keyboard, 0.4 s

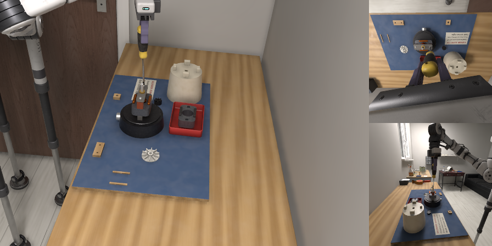R -81 511 1061, 0 100 1, -16 0 99, 32. Base. Camera 827, 5 61 79, 100 -8 0

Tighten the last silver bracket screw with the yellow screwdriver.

> a1 w2 e49 x10
